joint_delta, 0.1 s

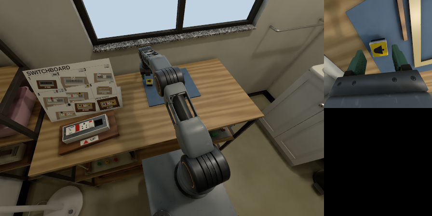R joints -5 66 44 -3 62 19, 710 54 81, 13 -3 -99, -21 -98 1, 61. Torso joints 496. Base. Camera 9 148 713, 55 -15 -82, -26 -97 0

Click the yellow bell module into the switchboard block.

R500502504500494500500
